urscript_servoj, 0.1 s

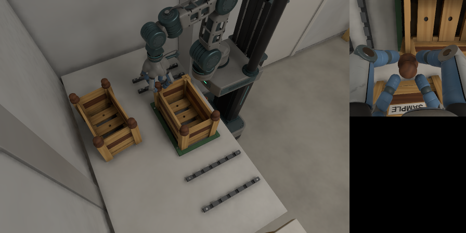R joints -32 28 -14 122 0 73 -40, 454 109 192, 0 0 -100, 71 71 0, 46, tips 0 -32 157, 32 0 157, 0 32 157, -33 0 157. Torso joints 590. Base. Camera 683 710 979, -24 -45 -86, -89 46 1
servoj([-0.5631, 0.4864, -0.2528, 2.1232, -0.0058, 1.2687, -0.7034])
rq_move(182)
set_thumb([0.000, -0.032, 0.157])
set_index([0.032, 0.000, 0.157])
set_middle([0.000, 0.032, 0.157])
set_ring([-0.033, 0.000, 0.157])
set_torso([0.590])
set_base([0.000, 0.000, 0.0000])

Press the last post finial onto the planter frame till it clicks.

servoj([-0.5371, 0.4849, -0.2877, 2.0535, -0.0117, 1.3737, -0.7220])
set_index([0.033, 0.000, 0.157])
set_ring([-0.033, 0.000, 0.158])
